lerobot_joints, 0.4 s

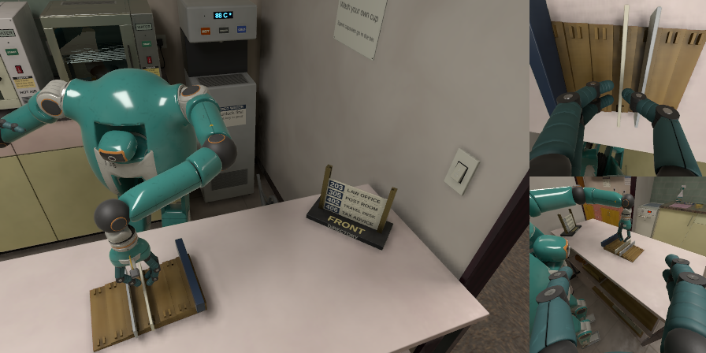R joints -1 56 52 132 128 -79 63, 276 -283 323, 41 86 -31, 91 -42 3, 126, tips 0 -75 146, 12 74 147, -12 74 147. L joints 91 45 -79 74 -87 89 -17, 540 174 92, -4 8 -100, 44 -89 -9, 11, tips 0 14 145, 12 -14 147, -12 -13 146. Torso joints 487. Base. Camera 1062 475 842, -80 0 -61, -3 100 4
{"right_j1.pos": -0.8, "right_j2.pos": 56.4, "right_j3.pos": 51.6, "right_j4.pos": 131.6, "right_j5.pos": 128.0, "right_j6.pos": -79.2, "right_j7.pos": 62.9, "right_grip.pos": 100, "right_thumb_x.pos": 0.0, "right_thumb_y.pos": -74.9, "right_thumb_z.pos": 145.6, "right_index_x.pos": 11.5, "right_index_y.pos": 73.6, "right_index_z.pos": 146.7, "right_middle_x.pos": -11.5, "right_middle_y.pos": 73.6, "right_middle_z.pos": 146.7, "left_j1.pos": 90.9, "left_j2.pos": 45.0, "left_j3.pos": -78.6, "left_j4.pos": 73.9, "left_j5.pos": -87.1, "left_j6.pos": 89.4, "left_j7.pos": -16.5, "left_grip.pos": 8, "left_thumb_x.pos": 0.0, "left_thumb_y.pos": 14.3, "left_thumb_z.pos": 145.2, "left_index_x.pos": 11.5, "left_index_y.pos": -13.6, "left_index_z.pos": 146.6, "left_middle_x.pos": -11.5, "left_middle_y.pos": -13.1, "left_middle_z.pos": 146.2, "t1.pos": 487.4, "forward.pos": 0.0, "left.pos": 0.0, "turn_left.pos": 0.0}

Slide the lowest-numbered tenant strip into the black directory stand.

{"right_j1.pos": -0.8, "right_j2.pos": 56.4, "right_j3.pos": 51.5, "right_j4.pos": 131.6, "right_j5.pos": 128.0, "right_j6.pos": -79.2, "right_j7.pos": 62.9, "right_grip.pos": 100, "right_thumb_x.pos": 0.0, "right_thumb_y.pos": -74.9, "right_thumb_z.pos": 145.6, "right_index_x.pos": 11.5, "right_index_y.pos": 73.6, "right_index_z.pos": 146.8, "right_middle_x.pos": -11.5, "right_middle_y.pos": 73.6, "right_middle_z.pos": 146.8, "left_j1.pos": 90.7, "left_j2.pos": 44.6, "left_j3.pos": -78.7, "left_j4.pos": 74.0, "left_j5.pos": -87.4, "left_j6.pos": 88.9, "left_j7.pos": -16.2, "left_grip.pos": 8, "left_thumb_x.pos": 0.0, "left_thumb_y.pos": 13.5, "left_thumb_z.pos": 145.2, "left_index_x.pos": 11.5, "left_index_y.pos": -13.7, "left_index_z.pos": 146.5, "left_middle_x.pos": -11.5, "left_middle_y.pos": -12.5, "left_middle_z.pos": 146.1, "t1.pos": 487.4, "forward.pos": 0.0, "left.pos": 0.0, "turn_left.pos": 0.0}
